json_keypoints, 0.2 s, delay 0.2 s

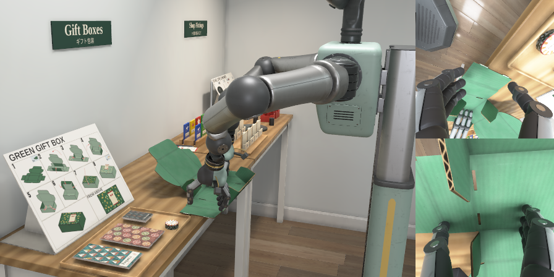R 499 -99 799, 13 2 -99, 2 100 2, 126, tips 0 -76 145, 23 74 147, 0 74 147, -23 74 147. L 439 230 837, 24 -27 -93, 89 45 9, 79, tips 0 53 145, 23 -45 147, 0 -43 146, -23 -43 146. Base. Camera -15 1545 1408, 32 -91 -25, -94 -33 2
{"right": {"points": [483.5, -101.2, 917.7, 497.3, -171.9, 797.0, 500.1, -25.8, 800.3], "thumb": [0.0, -76.1, 144.9], "index": [23.0, 74.3, 146.5], "middle": [0.0, 73.8, 146.9], "ring": [-23.0, 74.0, 146.9]}, "left": {"points": [410.8, 262.0, 949.5, 482.9, 252.6, 842.0, 395.4, 207.6, 832.6], "thumb": [0.0, 53.2, 145.1], "index": [23.0, -44.9, 146.8], "middle": [0.0, -43.3, 146.4], "ring": [-23.0, -43.0, 146.3]}, "base": [0.0, 0.0, 0.000]}

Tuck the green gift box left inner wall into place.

{"right": {"points": [482.0, -100.4, 907.0, 496.1, -167.5, 787.0, 499.9, -30.4, 789.1], "thumb": [0.0, -63.6, 149.1], "index": [23.0, 61.7, 151.4], "middle": [0.0, 73.7, 147.0], "ring": [-23.0, 73.2, 146.9]}, "left": {"points": [365.9, 316.9, 907.0, 436.2, 308.5, 803.0, 392.8, 246.8, 806.0], "thumb": [0.0, 38.7, 145.1], "index": [23.0, -34.5, 146.8], "middle": [0.0, -33.1, 146.6], "ring": [-23.0, -32.7, 146.4]}, "base": [0.0, -0.1, 0.000]}
